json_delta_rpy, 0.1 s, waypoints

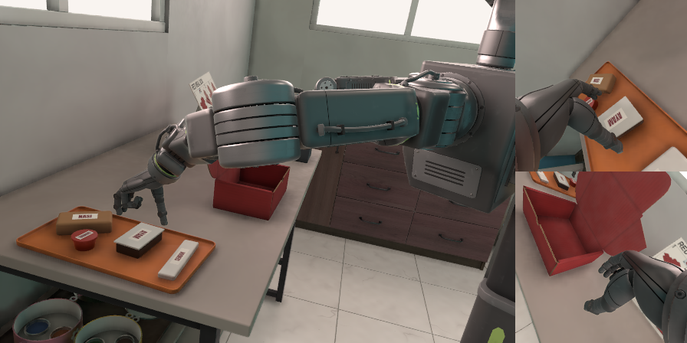R 597 -132 934, 0 0 -100, 52 85 0, 55, tips 13 6 105, 17 73 105, 3 73 105, -10 73 102, -23 73 92. L 490 446 878, 0 0 -100, -90 -44 0, 81, tips 12 10 103, 20 -89 104, 5 -89 105, -9 -34 55, -17 -33 50. Base. Camera -159 830 1261, 63 -70 -34, -70 -70 12

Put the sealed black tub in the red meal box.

{"right": {"position": {"x": 0.3, "y": 0.3, "z": -0.2}, "rotation": {"roll": 0.0, "pitch": 0.1, "yaw": 0.3}, "grip": 0.70, "thumb": {"thumb_x": 0.1, "thumb_y": 0.2, "thumb_z": 0.0}, "index": {"index_x": 0.0, "index_y": -0.2, "index_z": 0.0}, "middle": {"middle_x": 0.0, "middle_y": 0.2, "middle_z": 0.0}, "ring": {"ring_x": 0.0, "ring_y": 0.2, "ring_z": 0.0}, "little": {"little_x": -0.3, "little_y": 2.2, "little_z": 0.1}}, "left": {"position": {"x": 0.0, "y": 0.0, "z": -15.0}, "rotation": {"roll": -0.2, "pitch": 0.0, "yaw": -0.3}, "thumb": {"thumb_x": 0.1, "thumb_y": 0.1, "thumb_z": 0.3}, "index": {"index_x": -0.1, "index_y": 0.2, "index_z": -0.2}, "middle": {"middle_x": 0.0, "middle_y": -0.2, "middle_z": 0.0}, "ring": {"ring_x": -0.1, "ring_y": 0.0, "ring_z": -0.3}, "little": {"little_x": -0.3, "little_y": 0.0, "little_z": 0.0}}, "base": {"forward": 0.5, "left": 0.8, "turn_left": 0.0}}
